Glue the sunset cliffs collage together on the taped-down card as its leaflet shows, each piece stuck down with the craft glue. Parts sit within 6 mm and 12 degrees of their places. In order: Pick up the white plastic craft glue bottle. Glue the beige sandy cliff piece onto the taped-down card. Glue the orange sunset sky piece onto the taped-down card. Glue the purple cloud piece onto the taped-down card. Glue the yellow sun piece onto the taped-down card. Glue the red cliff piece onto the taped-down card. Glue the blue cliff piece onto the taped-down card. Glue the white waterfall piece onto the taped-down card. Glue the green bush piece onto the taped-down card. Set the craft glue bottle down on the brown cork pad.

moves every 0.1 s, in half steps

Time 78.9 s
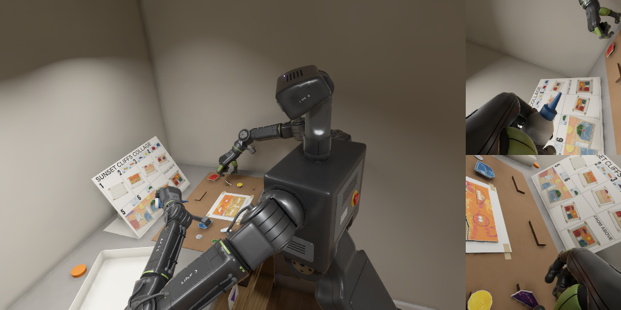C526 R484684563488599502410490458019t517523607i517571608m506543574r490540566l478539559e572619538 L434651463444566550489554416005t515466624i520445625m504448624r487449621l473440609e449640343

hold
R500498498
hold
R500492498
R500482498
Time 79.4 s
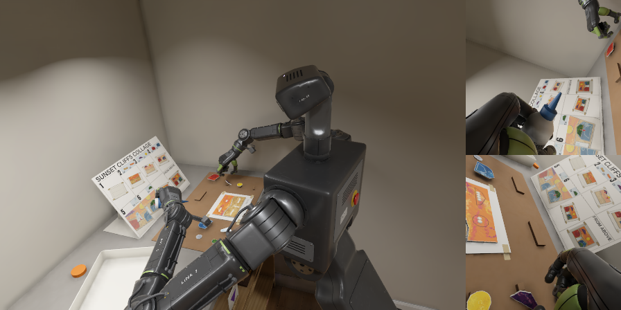C526 R484683563488599502410490458019t517523607i517571608m506543574r490540566l478539559e572619538 L434651463444566550489554416005t515466624i520445625m504448624r487449621l473440609e449640343

R502480499
hold
R502496499
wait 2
Rt504502501i499503502m500500501
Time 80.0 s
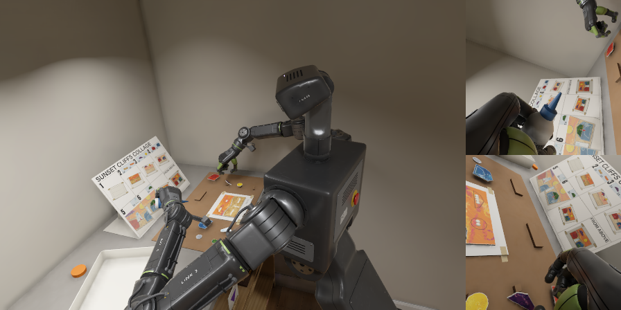C526 R484681563488599502410490458019t517523607i517571608m506543574r490540566l478539559e573618538 L434651463444566550489554416005t515466624i520445625m504448624r487449621l473440609e449640343

Rt526515503i499518508m499499515r500500506l500500501
Rt544534496i501546506m498528545r499508531l500500516
Rt544551482i504561491m497581544r495548553l493522541
Rt521558469i508546484m499601513r493592532l483565536
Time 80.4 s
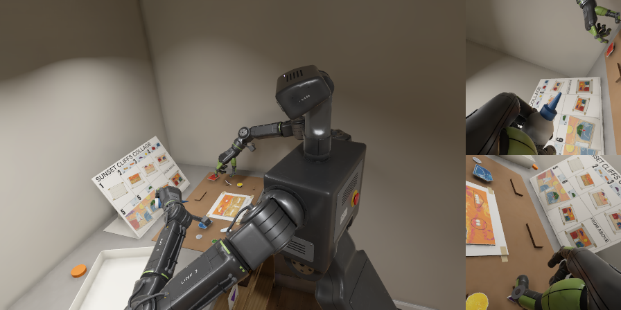C526 R484681563488599502410490458026t562554604i517617614m504573622r488550602l479541580e573618538 L434651463444566550489554416005t515466624i520445625m504448624r487449621l473440609e449640343

Rt494550470i509525484m500575486r494590500l479576511
Rt487530480i507510492m501532482l487556487
Rt494510493i504503498m501507495r500516489
Rt496497505i502492508m500477513r501493505l500504496
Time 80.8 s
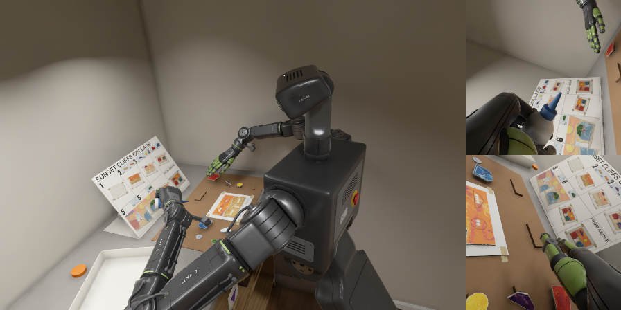C526 R484681563488599502410490458028t560602574i526643598m504648608r482638604l459616592e573618538 L434651463444566550489554416005t515466624i520445625m504448624r487449621l473440609e449640343

Rt493488514i502483515m500420512r503451518l503482511
Rt484483517i502476517m501397472r506408494l512438510
Rt478483513i502482512m501425444r506415453l518422476
Rt482488506i501489506r505453443l514445453
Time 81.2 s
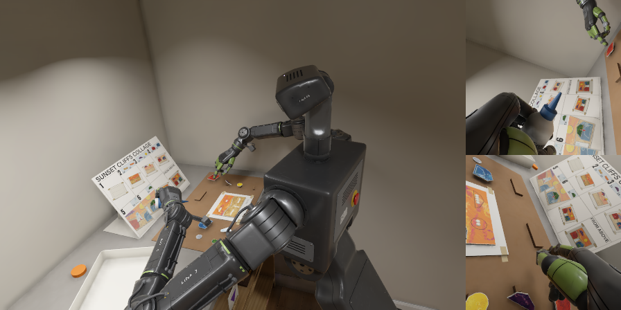C526 R484681563488599502410490458000t547588591i529621615m505550603r486562612l467574604e573618538 L434651463444566550489554416005t515466624i520445625m504448624r487449621l473440609e449640343

Rt489496502i500492504l508482458
Rt497498499i499493503m500500493r500500489
Rt500497500m500501495r500501494l501501495
R505498497500506498500m500501496
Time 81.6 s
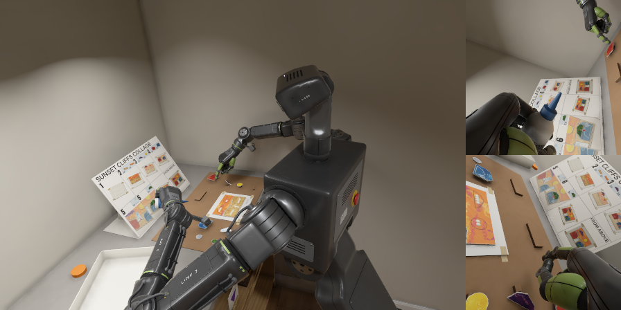C526 R484681563488599502410490458000t533581593i529611621m505539567r490537563l478537556e573618538 L434651463444566550489554416005t515466624i520445625m504448624r487449621l473440609e449640343

R509500498499516498500
R513500497499526498500t499499501r500500499
R517500498499532496500r500500499
R519500499497534495500
